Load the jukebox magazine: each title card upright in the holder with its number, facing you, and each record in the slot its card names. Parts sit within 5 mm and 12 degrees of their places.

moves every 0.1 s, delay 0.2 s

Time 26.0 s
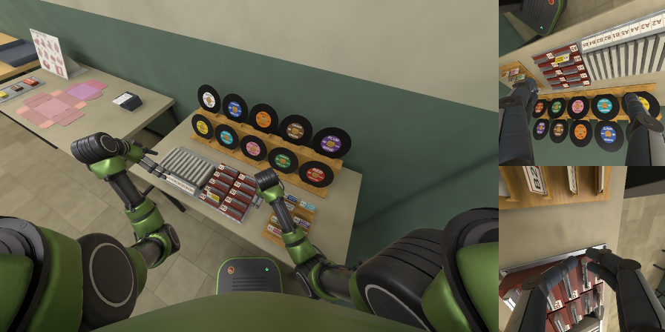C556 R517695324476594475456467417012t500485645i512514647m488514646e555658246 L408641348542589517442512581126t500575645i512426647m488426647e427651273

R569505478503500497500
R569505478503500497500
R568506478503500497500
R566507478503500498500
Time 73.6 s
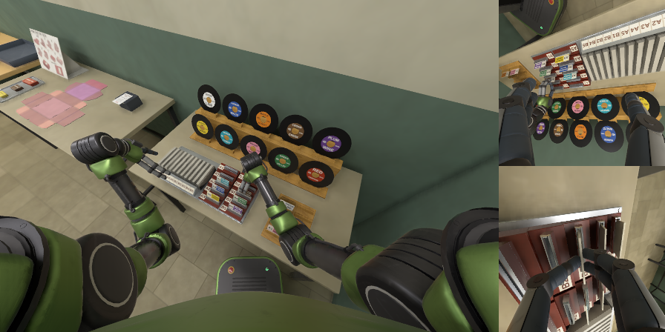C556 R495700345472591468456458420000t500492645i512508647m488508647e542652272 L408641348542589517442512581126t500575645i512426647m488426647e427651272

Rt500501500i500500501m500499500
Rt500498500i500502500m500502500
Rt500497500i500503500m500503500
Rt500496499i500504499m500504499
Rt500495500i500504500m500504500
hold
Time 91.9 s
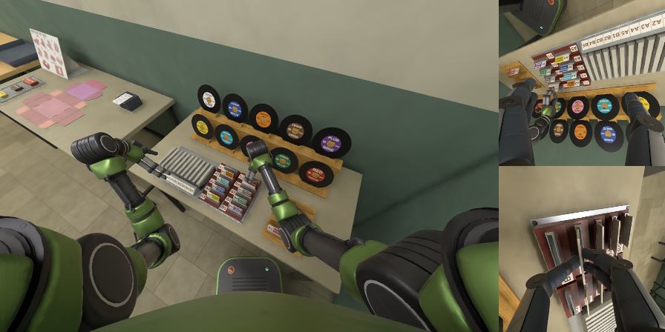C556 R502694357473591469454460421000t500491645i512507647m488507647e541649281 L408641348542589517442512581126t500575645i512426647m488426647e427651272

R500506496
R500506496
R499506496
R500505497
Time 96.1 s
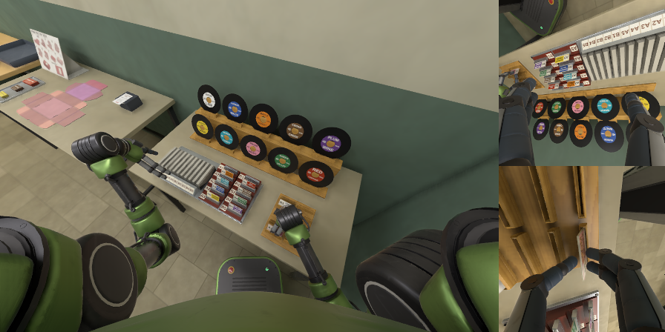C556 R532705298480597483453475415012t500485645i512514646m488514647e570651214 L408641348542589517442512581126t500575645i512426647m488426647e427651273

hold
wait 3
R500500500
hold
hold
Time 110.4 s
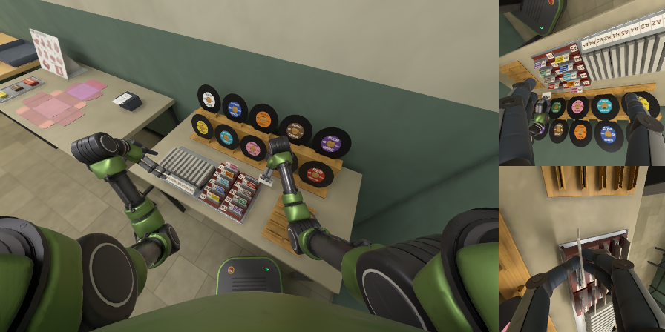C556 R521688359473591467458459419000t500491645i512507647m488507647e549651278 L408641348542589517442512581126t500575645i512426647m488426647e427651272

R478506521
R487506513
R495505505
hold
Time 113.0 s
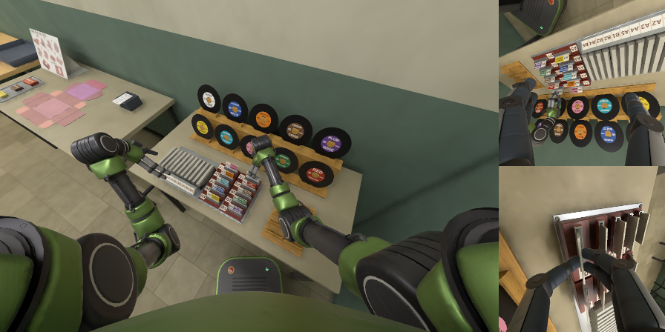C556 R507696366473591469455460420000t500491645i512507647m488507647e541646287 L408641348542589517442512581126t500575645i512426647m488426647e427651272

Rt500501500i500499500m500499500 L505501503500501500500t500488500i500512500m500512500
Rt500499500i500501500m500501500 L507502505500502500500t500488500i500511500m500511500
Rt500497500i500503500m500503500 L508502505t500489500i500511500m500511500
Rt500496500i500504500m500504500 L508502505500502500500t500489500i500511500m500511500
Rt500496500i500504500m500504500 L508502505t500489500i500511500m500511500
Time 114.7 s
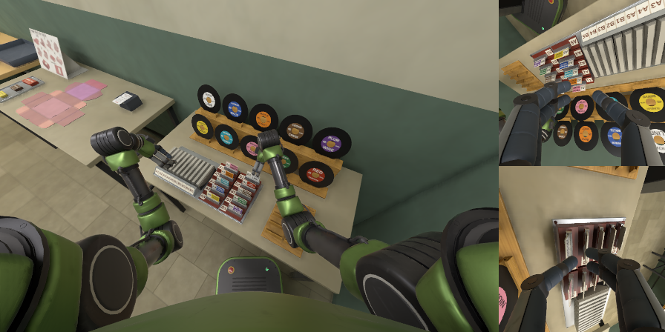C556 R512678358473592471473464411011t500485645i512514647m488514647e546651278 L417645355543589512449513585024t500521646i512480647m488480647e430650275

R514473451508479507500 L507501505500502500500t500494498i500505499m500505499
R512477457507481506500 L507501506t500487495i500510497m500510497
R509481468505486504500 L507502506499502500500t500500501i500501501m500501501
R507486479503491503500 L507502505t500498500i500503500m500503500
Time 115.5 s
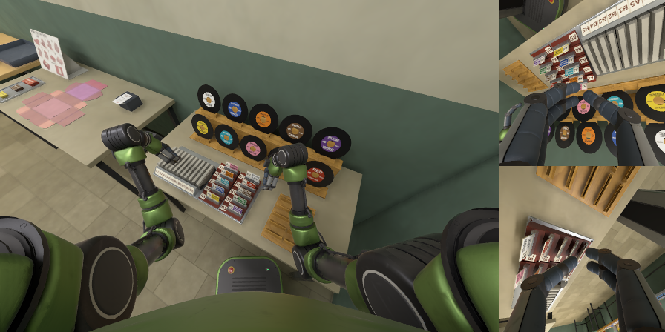C556 R519663335473593475509476403011t500485645i512514647m488514647e552656262 L421646359544589510452514586007t500512644i512488646m488488646e431649278

hold
hold
B501503497
B502509493
B503517487
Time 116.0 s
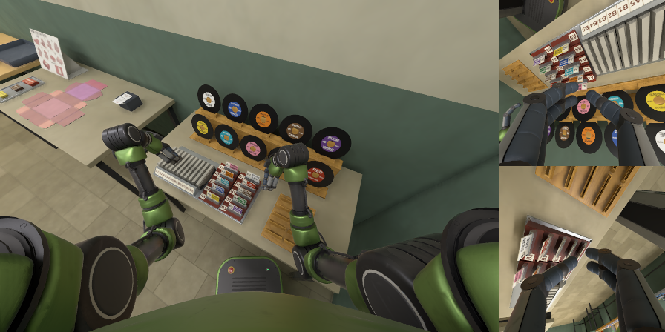C556 R519663334473593474510476403011t500485645i512514647m488514647e552656262 L421646359544589510452514586011t500515645i512487647m488487647e430649278

B504523482
B506530477
B507536473
B508542468
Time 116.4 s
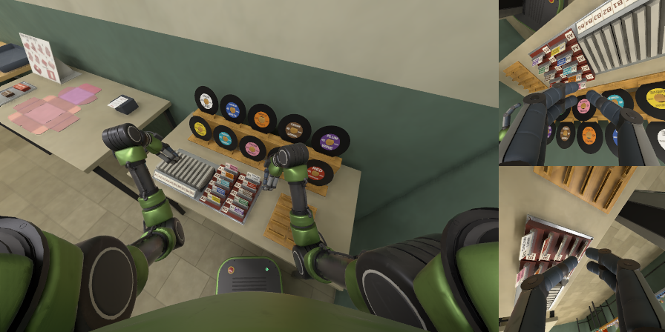C556 R519663334472593474510476403011t500485645i512514647m488514647e552656262 L420646359543590510452514586011t500515645i512487647m488487647e431649277

B510546464
B511551460
R499500500 B512555457
B513559454
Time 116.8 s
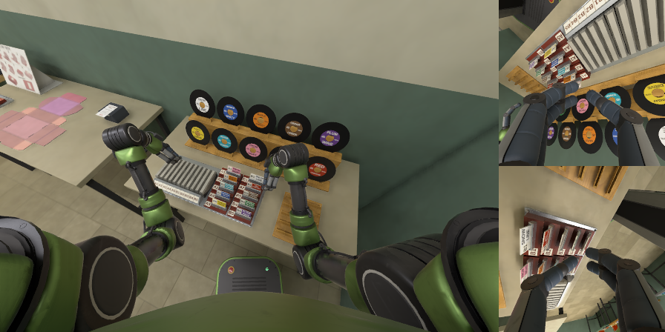C556 R519663335473593474510476403011t500485645i512514647m488514647e554656263 L421646360544589510452514586011t500515645i512487647m488487647e432650277

B514562452
B515565449
B515567448
B516568447
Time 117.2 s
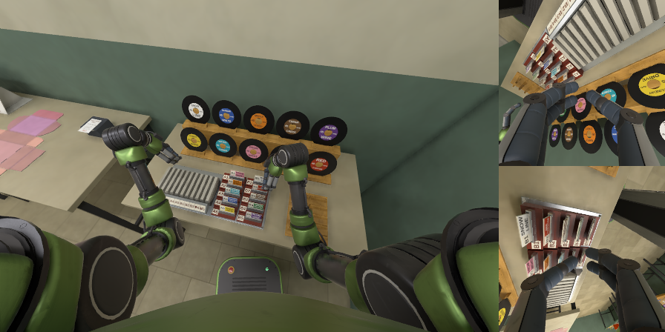C556 R519663335473593474510476403011t500485645i512514647m488514647e554656263 L421646360544589510452514586011t500515645i512487647m488487647e433649276

B515568447
B516568447
B515567448
B515565449
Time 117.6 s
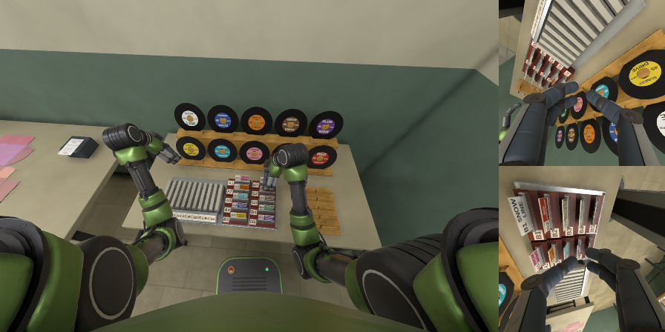C556 R519663335473593474510476403011t500485645i512514647m488514647e552656262 L421646360544589510452514586011t500515645i512487647m488487647e431649278

B514562451
L502499499 B513559453
B512556456
B511552459
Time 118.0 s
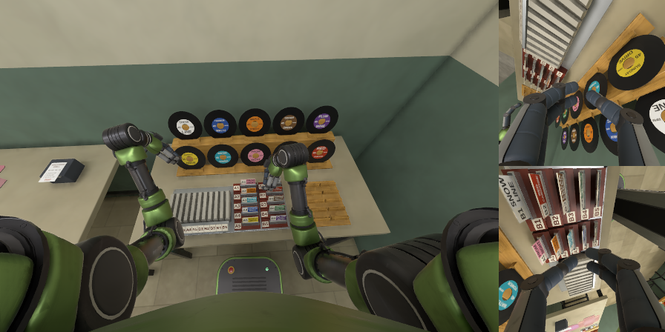C556 R519663334473593474510476403011t500485645i512514647m488514647e553656262 L421646359544589510452514586011t500515645i512487647m488487647e431649278

B510547463
B509542468
B508537472
B506531476
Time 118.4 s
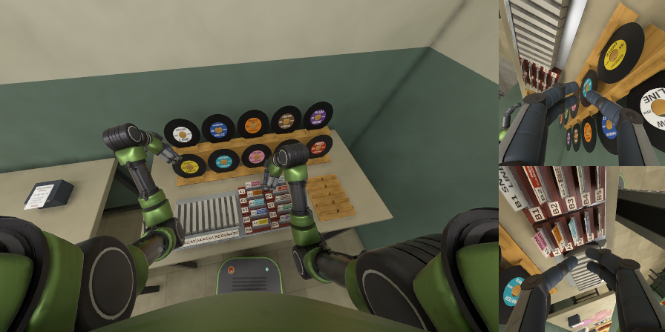C556 R519663334473593474510476403011t500485645i512514647m488514647e553656262 L421646359544589510452514586011t500515645i512487647m488487647e432649278

B504524481
B503517487
B502510492
hold
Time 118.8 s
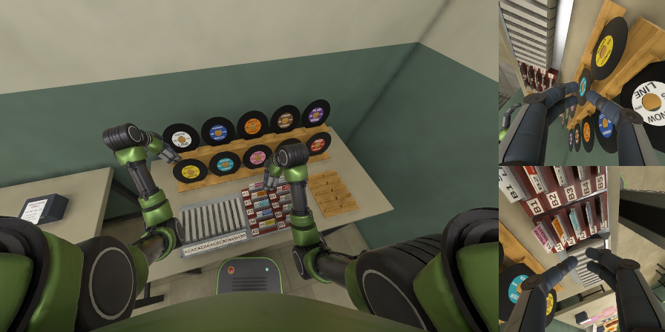C556 R520663334473593474510476403011t500485645i512514647m488514647e554656262 L422646359544589510452514586011t500515645i512487647m488487647e432649277

hold
hold
hold
hold
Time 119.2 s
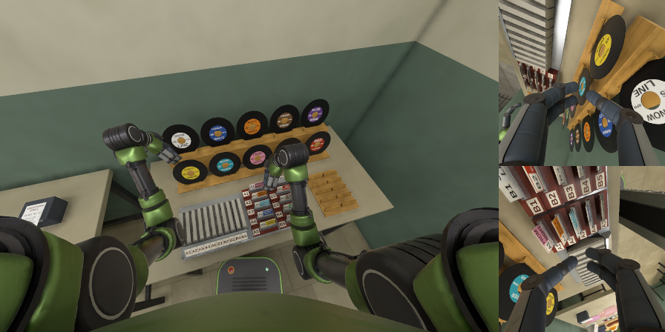C556 R519663334473593474510476403011t500485645i512514647m488514647e552656262 L421646359544589510452514586011t500515645i512487647m488487647e431650278

hold
R500497499 L500497499
R501491499e500492501 L501491499e500491501
R501482499e500483501 L502482499e500483501
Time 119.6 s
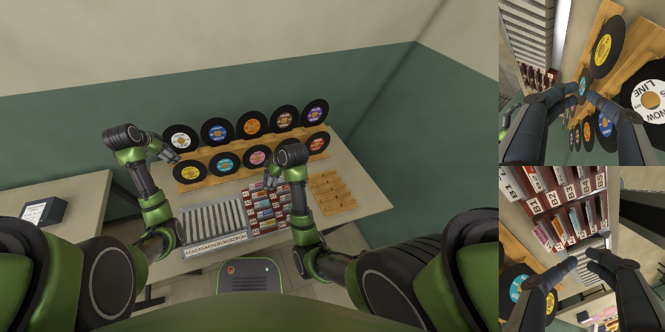C556 R519663334473593474510476403011t500485645i512514647m488514647e552656262 L421646359544589510452514586011t500515645i512487647m488487647e431649278

R501474499e500475502 L501473499e500475502
R501469498e499473503 L501468498e499472503
R501468498e499473504 L500468498e499472503
R500471499e500473502 L500471499e499473502
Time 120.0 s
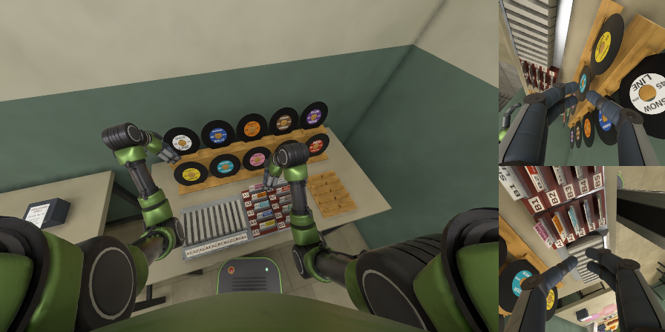C556 R519662334473593474510476403011t500485645i512514647m488514647e552657262 L421645359544589510452514586011t500515645i512487647m488487647e430650278

R500473499e500473501 L500473499e500473501
R501474499e500473501 L501473499e500473501
R501473499e500473501 L501473499e500473501
R501475499e500474500 L501475499e501474500
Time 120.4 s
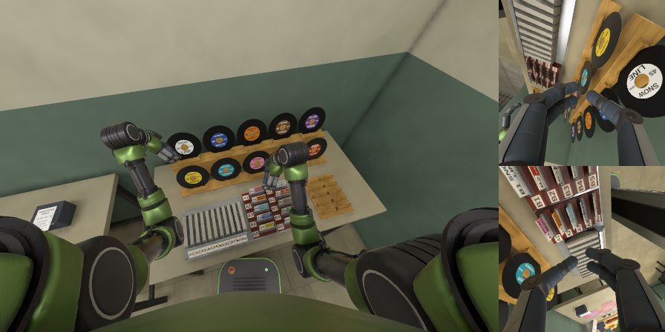C556 R519662334473593474510476403011t500485645i512514647m488514647e552656263 L421645359544589510452514586011t500515645i512487647m488487647e430649279

R501481499e501475497 L501480499e502476497
hold
R501496499
hold
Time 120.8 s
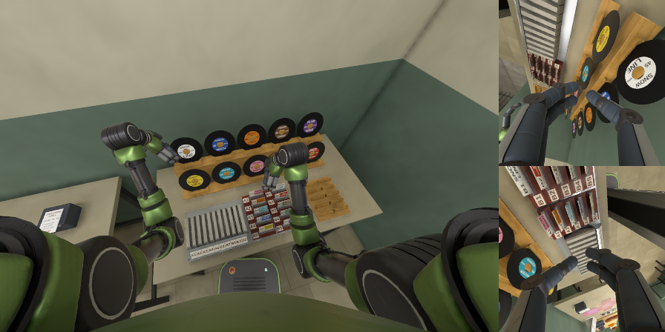C556 R519663334473593474510476403011t500485645i512514647m488514647e552656262 L421646359544589510452514586011t500515645i512487647m488487647e431649278

hold
hold
hold
hold
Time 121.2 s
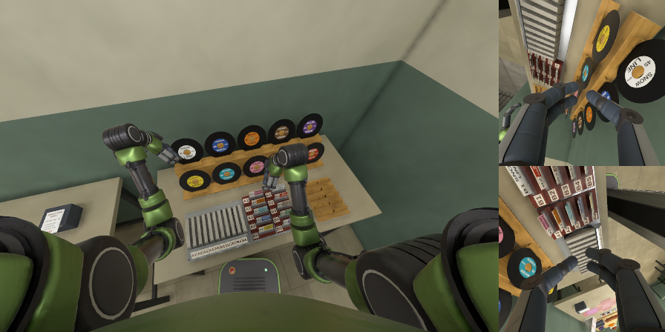C556 R519663334473593474510476403011t500485645i512514647m488514647e552656262 L421646359544589510452514586011t500515645i512487647m488487647e431649278

L503499499
L506501501
L514505505
L524511510500501500500
L536519515499503500500
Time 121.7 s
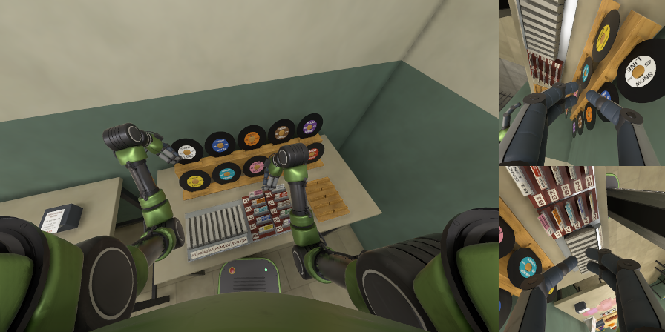C556 R519663334473593474510476403011t500485645i512514647m488514647e552656262 L422646360544589510452514586011t500515645i512487647m488487647e431650278

L546526519498504499500
L553531522498505499500
L556534523497506499500
L557535524498506499500
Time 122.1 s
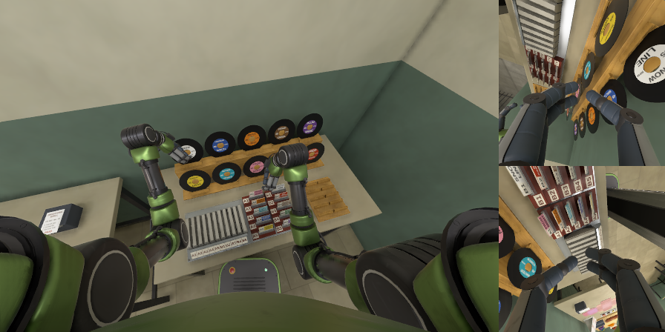C556 R519663334473593474510476403011t500485645i512514647m488514647e552656262 L434653365544589507455516588011t500515645i512487647m488487647e437650278

L557535524498506499500
L557535524498506499500
L557535525498506499500
L557534525498506499500
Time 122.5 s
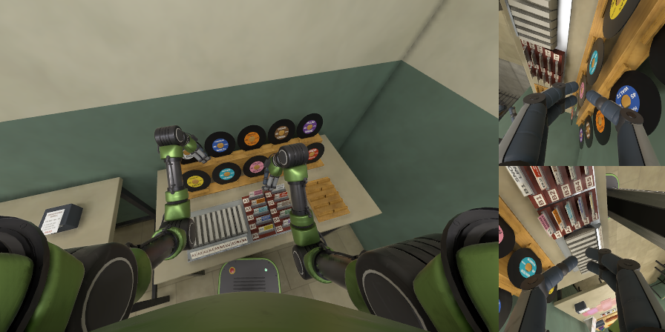C556 R519663334473593474510476403011t500485645i512514647m488514647e552656262 L453666374546589500461519590011t500515645i512487647m488487647e442650280

L557534525498506499500
L557532526498506499500
L558532527498505499500
L558531527498504499500
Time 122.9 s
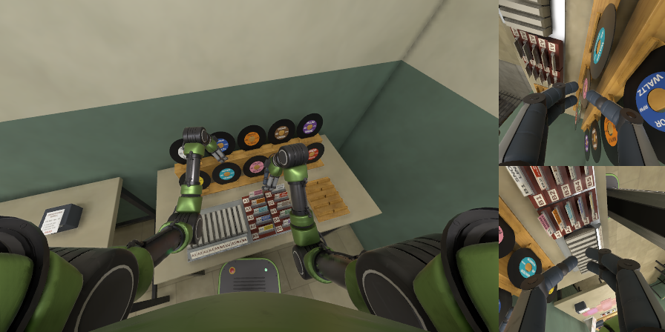C556 R519663334473593474510476403011t500485645i512514647m488514647e552656262 L470676381546589495467522592011t500515645i512487647m488487647e447648285

L557530526499504499500
L551528523
L543525518
L531522511
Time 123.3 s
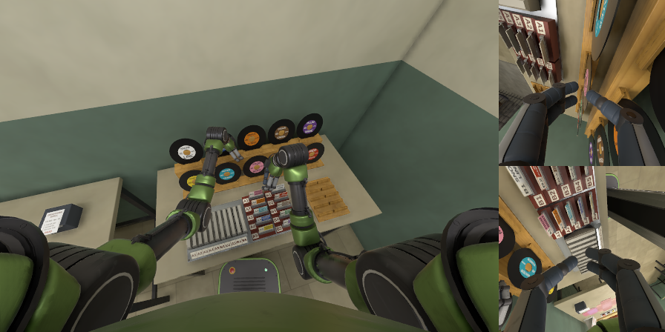C556 R519663334473593474510476403011t500485645i512514647m488514647e552656262 L489687390547588489473526593011t500515645i512487647m488487647e454641295

L519519504
R499499498 L510517499
L505513498
L502508497500500500500
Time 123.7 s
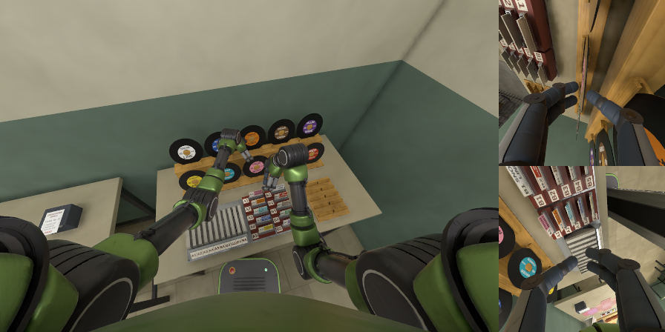C556 R519663334473593474510476403011t500485645i512514647m488514647e551656261 L502697395547588489475526593011t500515645i512487647m488487647e460636301

hold
hold
L500500499
hold
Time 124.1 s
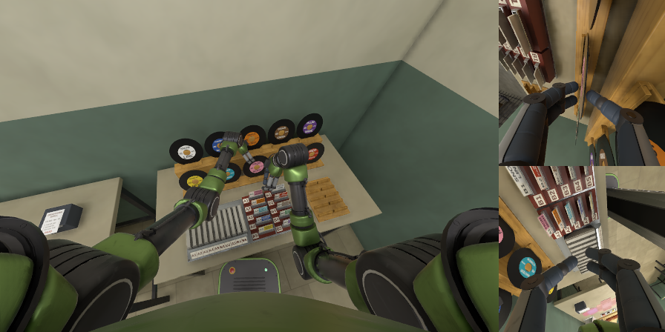C556 R519663334473593474510476403011t500485645i512514647m488514647e552656261 L503700395547588489475526593011t500515645i512487647m488487647e460635301

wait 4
L499499499
hold
hold
L498499499t500496500i500505500m500505500
L498499499500499500500
L498499499t500496500i500505500m500505500
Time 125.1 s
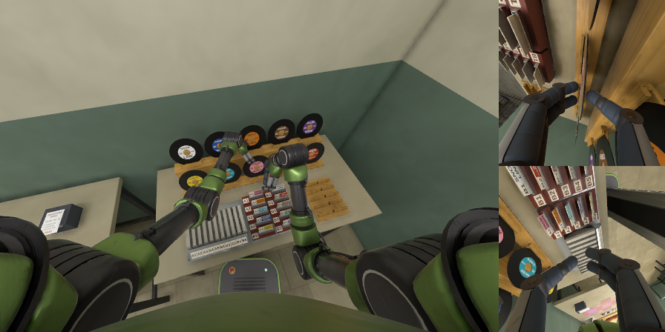C556 R519663334473593474510476403011t500485645i512514647m488514647e552656261 L503700395547588489474526593011t500515645i512487647m488487647e460635301

Lt500496500i500506500m500506500
L499499499t500496500i500505500m500505500
Lt500496501
Lt500497498i500503498m500503498
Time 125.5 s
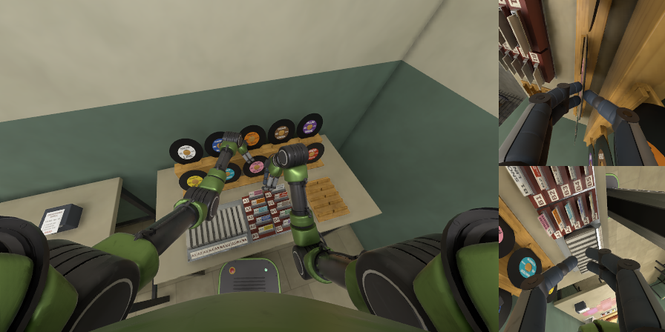C556 R519663334473593474510476403011t500485645i512514647m488514647e552656261 L503700395547588489474526593000t500510645i512493647m488493647e460635301

Lt500491495i500507496m500507496
L500494500t500486492i500512494m500512494
L499488501t500486492i500512494m500512494
L499479502t500486493
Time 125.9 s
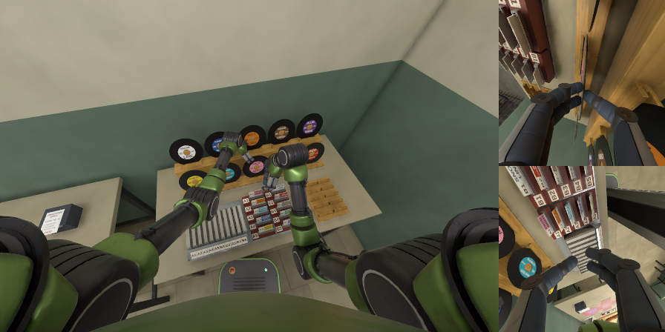C556 R519663334473593474510476403011t500485645i512514647m488514647e552656261 L502700395547588489474526593000t500508645i512494646m488494646e460635301

L498472500
L498467490500497500500
L496465476500494500500
L491468459501488501500
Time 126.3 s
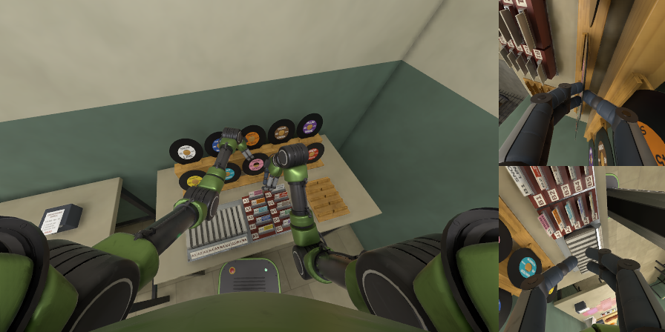C556 R519663334473593474510476403011t500485645i512514647m488514647e552656261 L502691395547588489473526593000t500508644i512494646m488494646e460636300

L486471446502483501500
L480478439502479502500
L475483438502477501500
L470488439501476501500
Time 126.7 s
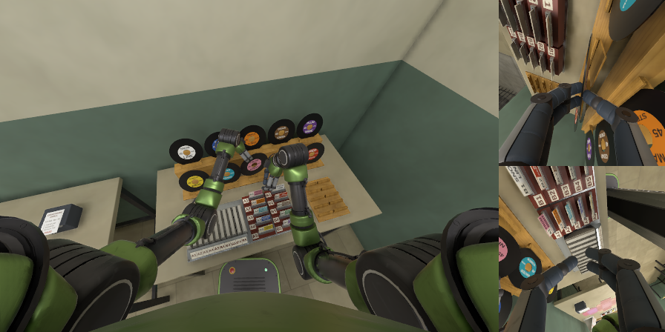C556 R519663334472593474510476403011t500485645i512514647m488514647e552656261 L498682380547588499457523587000t500508644i512494646m488494646e457647284

L466492439501475501500
L463496439501475502500
L461498439502476502500
L459500439502476502500
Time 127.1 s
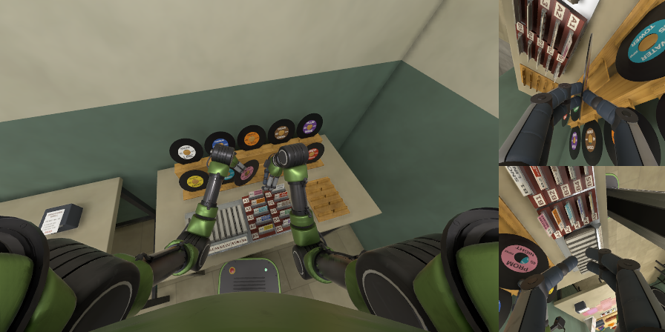C556 R519663334473593474510476403011t500485645i512514647m488514647e552656262 L489678363544589513436521574000t500508644i512494646m488494646e453654268

L457501440502476502500
L455503441502476502500
L454504443502476502500
L454505444503476502500
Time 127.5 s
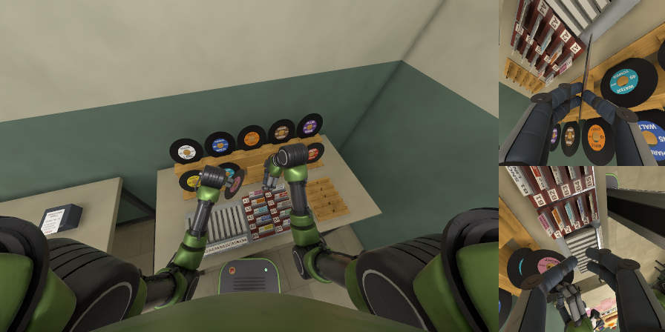C556 R519663334473593474510476403011t500485645i512514647m488514647e552656262 L475678344537589527418518554000t500508644i512494646m488494646e446658245

L455505445503476502500
L455505445503476503500
L455505446503476503500
L456505448503475503500
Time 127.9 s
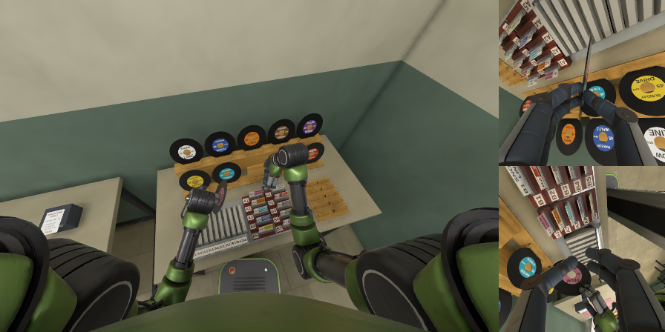C556 R519663335473593474510476403011t500485645i512514647m488514647e552656262 L459680325526588539405515529000t500508644i512494646m488494646e439655222

L457504449503476503500
L458504449503477503500
L460503449503479502500
L465503454502482502500
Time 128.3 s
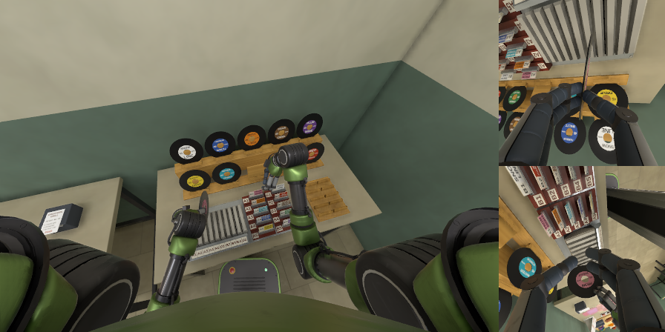C556 R519663335473593474510476403011t500485645i512514647m488514647e552656263 L442682306509587548401511498000t500508644i512494646m488494646e434645197

L472502461502487502500
L481502472501492501500
L488502482
L494502491500498500500
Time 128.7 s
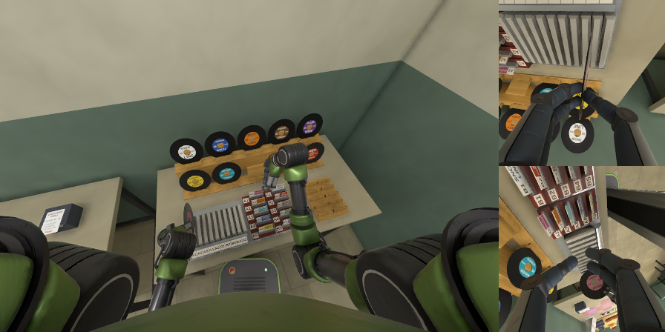C556 R519663335473593474510476403011t500485645i512514647m488514647e552656263 L431683293499586551402510482000t500508644i512494646m488494646e436635183

hold
hold
hold
hold
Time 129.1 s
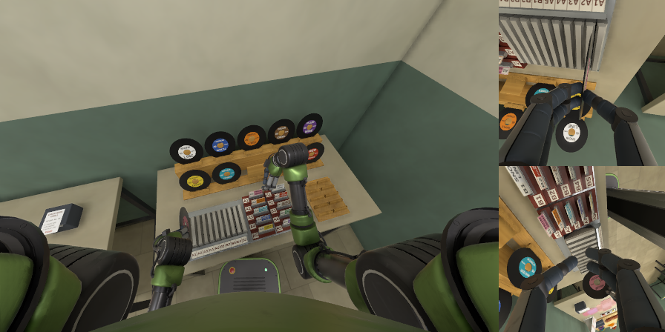C556 R519663335473593474510476403011t500485645i512514647m488514647e552656263 L429683291498586551403510480000t500508644i512494646m488494646e439633180

hold
L501500499
hold
L501500500
hold
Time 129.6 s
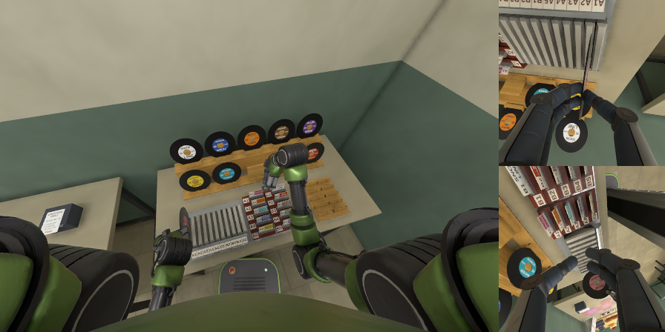C556 R519663335473593474510476403011t500485645i512514647m488514647e552656263 L429684291498586551403510480000t500508644i512494646m488494646e439633180

hold
hold
L497502498501499500500
L493505497501498499500
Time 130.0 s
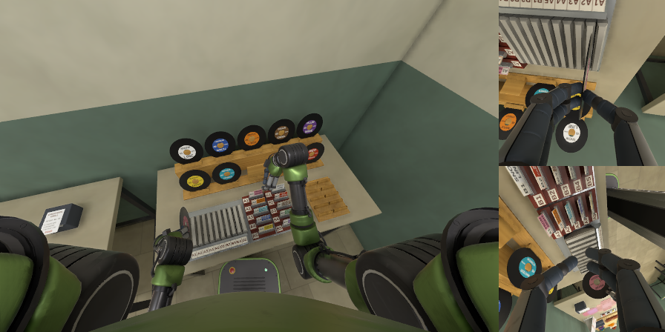C556 R519663335473593474510476403011t500485645i512514647m488514647e552656263 L429684291498586551403510480000t500508644i512494646m488494646e438633180

L493509497
L496512497
L499517498
L500522499
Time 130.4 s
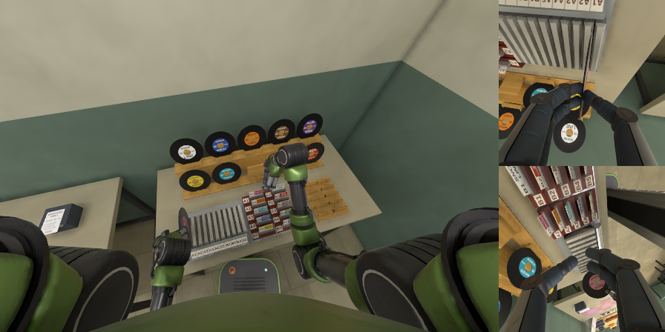C556 R519663335473593474510476403011t500485645i512514647m488514647e552656263 L428686290498586551403511478000t500508644i512494646m488494646e444632179

L500526499t500487494m500513494
L500527499
L500524499
L500519499
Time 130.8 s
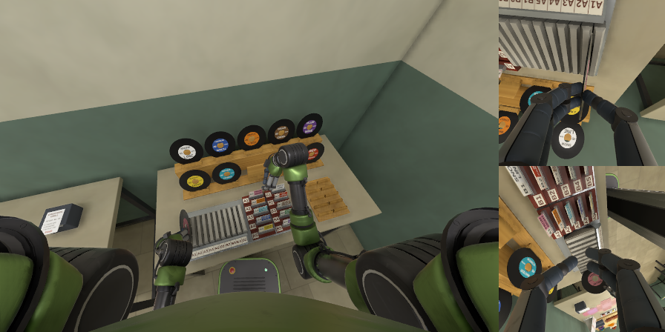C556 R519663335473593474510476403011t500485645i512514647m488514647e552656263 L427693290498586551403511478000t500508644i512494646m488494646e444633180

L500511500
hold
hold
L501500499
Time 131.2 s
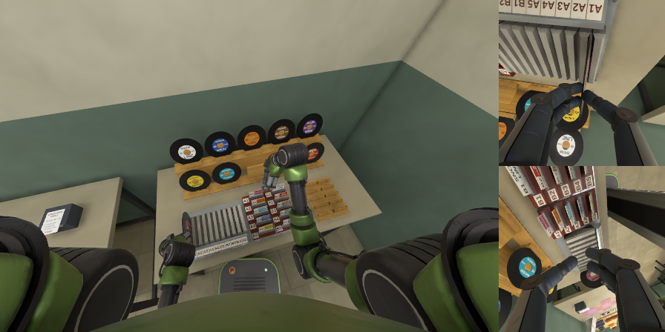C556 R519663335473593474510476403011t500485645i512514647m488514647e552656263 L427700290498586551403511478000t500508644i512494646m488494646e444634181

hold
hold
hold
Lt500493497i500506497m500507497
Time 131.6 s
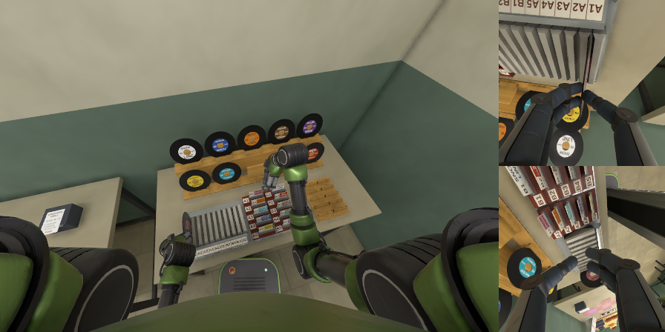C556 R519663335473593474510476403011t500485645i512514647m488514647e552656263 L427700290498586551403511478000t500508644i512494646m488494646e444634181

L501499500t500499500i500501500m500501500
L502499500t500502500i500499500m500499500
Lt500503500i500497500m500497500
L502500500t500503499i500496499m500496499
L502499500t500503500i500496500
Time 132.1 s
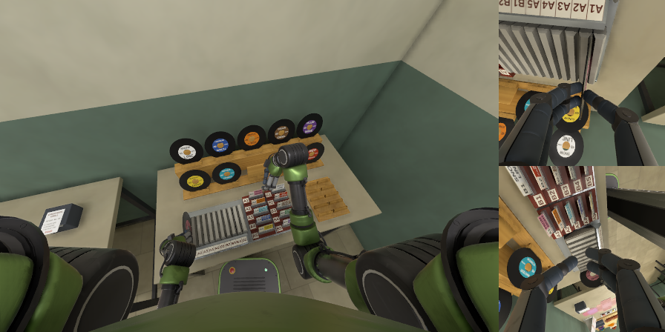C556 R519663335473593474510476403011t500485645i512514647m488514647e552656263 L428700290498586551403511478001t500511645i512493647m488492647e443634181

L502495498i500495500m500495500
L502490497
L504484498t500501501
L506479502500501500500t500502501
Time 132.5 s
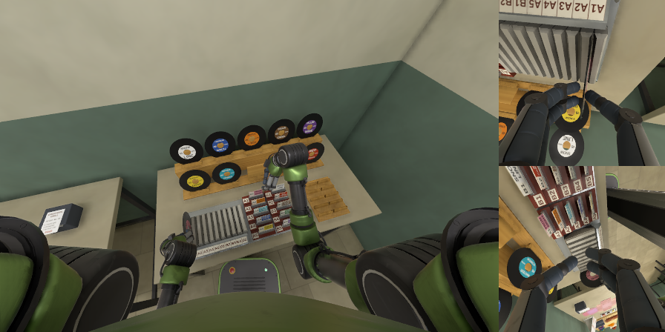C556 R519663335473593474510476403011t500485645i512514647m488514647e552656263 L428698290498586551403511478008t500513645i512488646m488488646e441633180

L511475514499504499500m500499500
L516474527499507499500
L522475542499512499500
L526477551498516499500
